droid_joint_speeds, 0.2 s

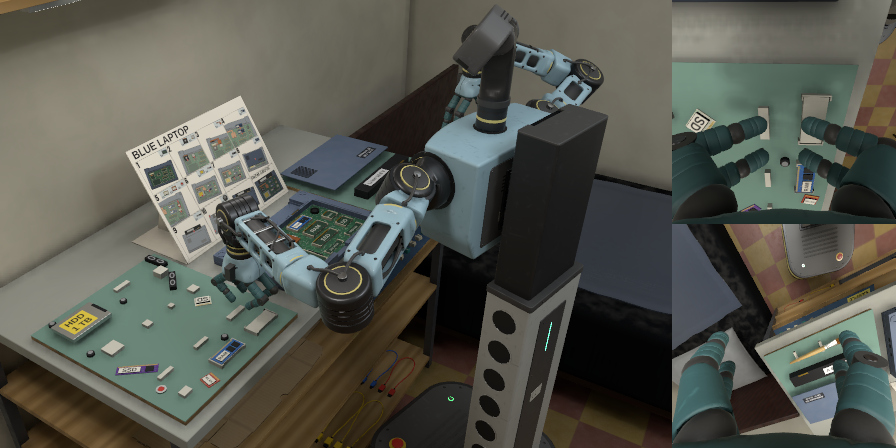R joints 113 85 -82 135 115 -110 -24, 300 -291 1043, 0 0 -100, 20 98 0, 112, tips 19 -66 131, 19 66 131, -19 66 131, -19 -66 131. L joints 116 119 -115 124 79 -95 21, 285 478 869, 1 -1 -100, -97 -25 -1, 29, tips 19 23 109, 19 -22 109, -19 -22 109, -19 22 109. Torso joints 637. Base. Camera -622 1084 1740, 61 -59 -53, -69 -72 0

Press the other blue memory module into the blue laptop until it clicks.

[0.01, -0.01, 0.01, -0.01, 0.01, -0.01, 0.00, 0.00, 0.000, 0.000, 0.000, 0.000, 0.000, 0.000, 0.000, 0.000, 0.000, 0.000, 0.000, 0.000, -0.13, 0.31, 0.29, -0.37, -0.02, -0.03, -0.71, 0.75, 0.000, 0.000, 0.000, 0.000, 0.000, 0.000, 0.000, 0.000, 0.000, 0.000, 0.000, 0.000, -0.004, 0.000, 0.000, 0.00]
